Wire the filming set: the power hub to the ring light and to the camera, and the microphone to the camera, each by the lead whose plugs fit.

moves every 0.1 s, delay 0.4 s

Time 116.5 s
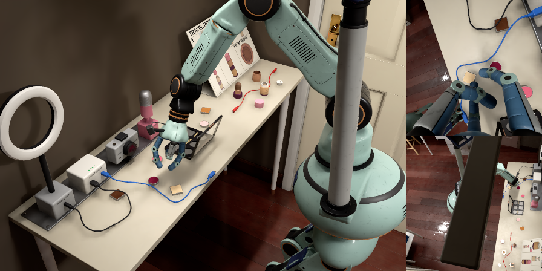C537 R469718493478590462474532591028t500528603i517509647m483509646e533592509

R514500501506471498500
R513500500506471497500
R513500499506471497500
R513500500506471496500
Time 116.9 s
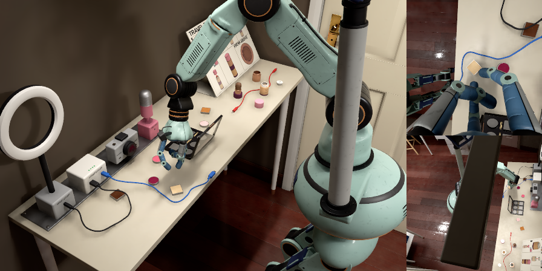C537 R475718493495593464437525573028t500528603i517509647m483509646e532592508

R512501500506471495500
R512501500507472495500
R512501499507472494500
R512502499506472493500
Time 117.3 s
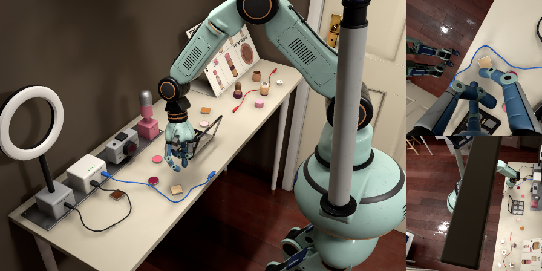C537 R483718494514596477410522537028t500528603i517509647m483509646e530593504

R512503500506472492500
R512502500507472492500
R511502499508472491500
R511503499508473490500
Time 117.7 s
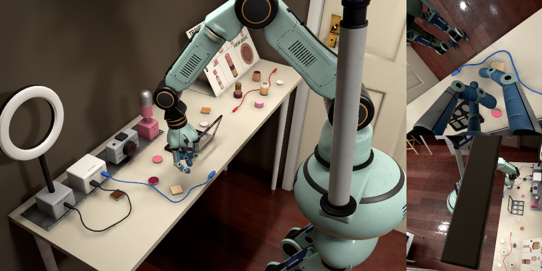C537 R488719494528596496404528499028t500528603i517509647m483509646e528594499

R511503499507473490500
R511503499507473490500
R512504499508474489500
R511505500508476489500
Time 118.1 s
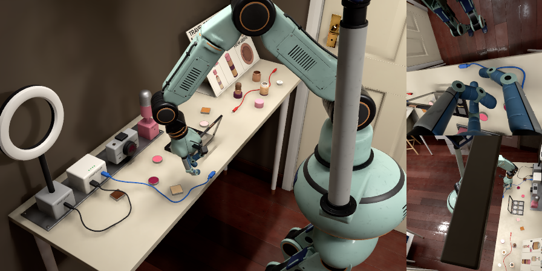C537 R493720495536592517414540468028t500528603i517509647m483509646e525597491

R510508501507479490500
R509511503506483492500
R508516504505487494500
R506517504503493496500
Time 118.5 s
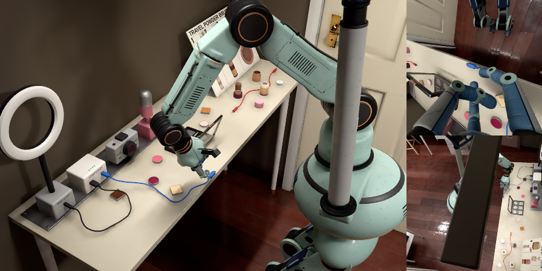C537 R498721495538582542440557444028t500528603i517509647m483509646e523601483

R505516504501497498500
R503512504
R502505502500499500500
R501501501
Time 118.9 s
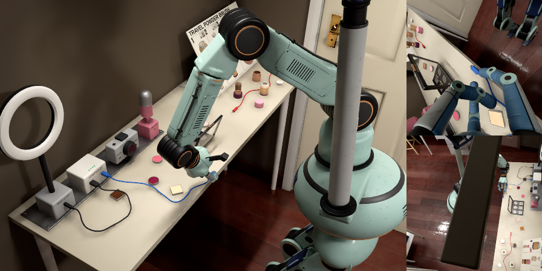C537 R502728497535573558461568438028t500528603i517509647m483509646e519606478

hold
hold
hold
hold
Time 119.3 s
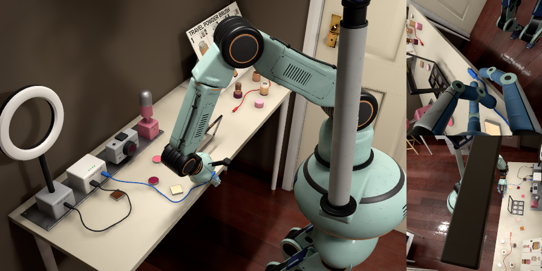C537 R503731498535573559463568437028t500528603i517509647m483509646e518608478

hold
Ri497498500m504498500
hold
Rm503499500
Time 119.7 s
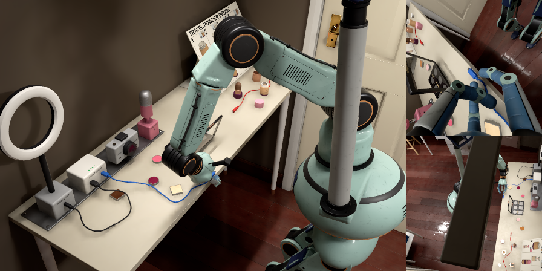C537 R503731499535573559463568437028t500528603i517509647m483509646e518608478

hold
hold
hold
hold
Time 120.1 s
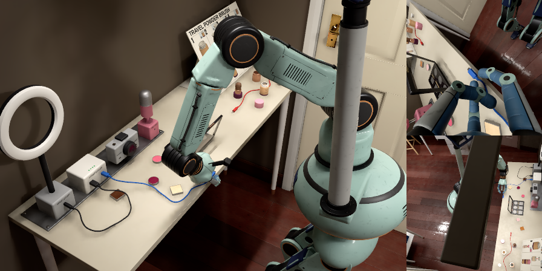C537 R503731499535573559463568437024t500528603i514508647m486508646e518608478

hold
hold
hold
hold
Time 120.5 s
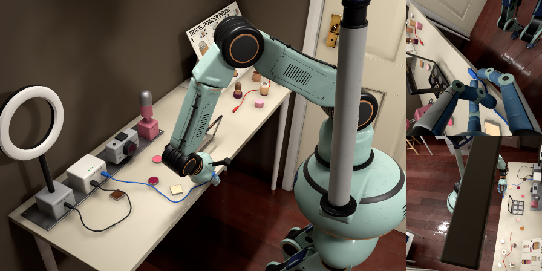C537 R503731499535573559463568437024t500528603i514507646m486508646e518608478

hold
hold
hold
hold
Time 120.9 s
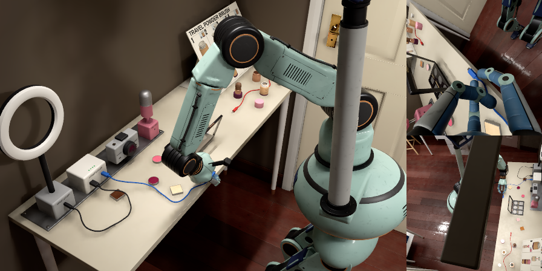C537 R503731499535573559463568437024t500528603i514507646m486508646e518608478

R496508505
R493514509
R494514510
R497511508
